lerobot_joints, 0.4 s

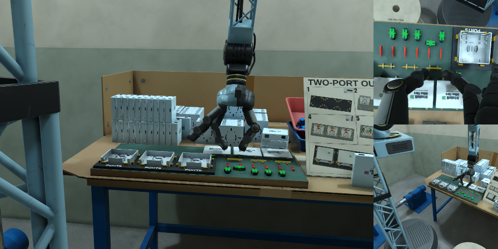R joints 17 79 17 84 -41 42 -86, 664 -86 72, -29 -10 -95, -36 93 1, 31, tips 0 -28 176, 30 125 157, 0 26 178, -30 125 157. Torso joints 798. Base. Camera -257 -421 339, 86 46 -21, 47 -88 1
{"j1.pos": 17.3, "j2.pos": 78.9, "j3.pos": 17.2, "j4.pos": 83.9, "j5.pos": -40.6, "j6.pos": 42.0, "j7.pos": -86.3, "grip.pos": 20, "thumb_x.pos": 0.0, "thumb_y.pos": -28.1, "thumb_z.pos": 175.7, "index_x.pos": 30.3, "index_y.pos": 124.9, "index_z.pos": 156.6, "middle_x.pos": 0.0, "middle_y.pos": 25.9, "middle_z.pos": 178.1, "ring_x.pos": -30.3, "ring_y.pos": 124.6, "ring_z.pos": 157.1, "t1.pos": 797.8, "forward.pos": 0.0, "left.pos": 0.0, "turn_left.pos": 0.0}

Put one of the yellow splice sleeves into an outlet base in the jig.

{"j1.pos": 17.1, "j2.pos": 79.1, "j3.pos": 17.0, "j4.pos": 83.7, "j5.pos": -40.6, "j6.pos": 41.7, "j7.pos": -86.1, "grip.pos": 20, "thumb_x.pos": 0.0, "thumb_y.pos": -28.4, "thumb_z.pos": 176.3, "index_x.pos": 30.3, "index_y.pos": 124.6, "index_z.pos": 157.1, "middle_x.pos": 0.0, "middle_y.pos": 26.1, "middle_z.pos": 178.3, "ring_x.pos": -30.3, "ring_y.pos": 124.6, "ring_z.pos": 157.2, "t1.pos": 797.9, "forward.pos": 0.0, "left.pos": 0.0, "turn_left.pos": 0.0}
